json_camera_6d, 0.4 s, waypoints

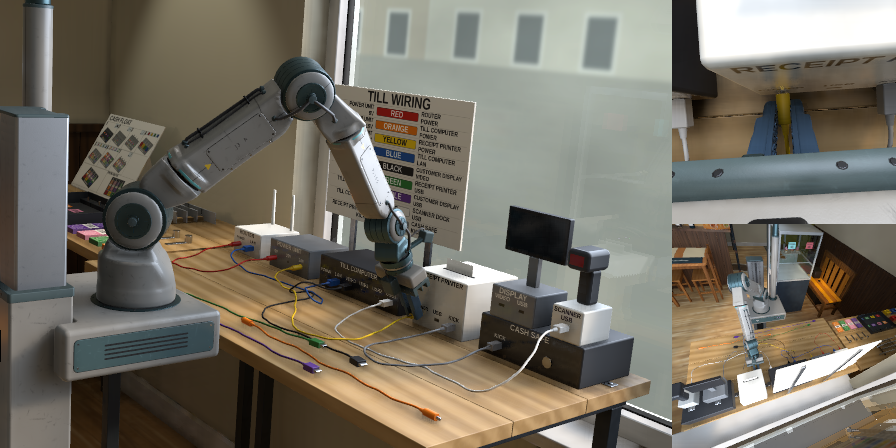R 167 188 1980, 30 83 47, 63 20 -75, 12. Base. Camera 1410, 7 -98 -19
{"arm": {"position": [0.167, 0.188, 1.980], "rotation": [0.717, -0.524, 0.460, 0.630, 0.202, -0.750], "gripper": 0.012}, "base": [0.000, 0.000, 0.000]}

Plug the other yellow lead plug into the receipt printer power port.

{"arm": {"position": [0.174, 0.187, 1.985], "rotation": [0.713, -0.534, 0.454, 0.629, 0.202, -0.750], "gripper": 0.000}, "base": [0.000, 0.000, 0.001]}
